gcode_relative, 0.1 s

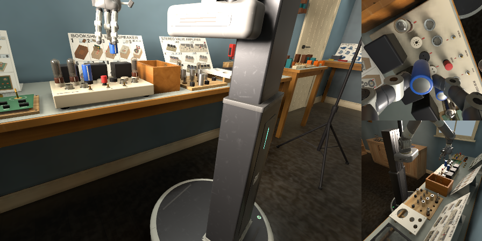R 525 119 1069, 1 -2 -100, -69 72 -2, 28, tips 0 -27 175, 30 96 176, 0 24 178, -30 95 176. Base. Camera -289 625 1086, 57 -71 -41, -77 -64 4

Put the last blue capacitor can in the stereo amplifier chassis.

G91 G1 X0.5 Y2.6 Z-20.5 A0.0 B0.0 C0.0 S13.0
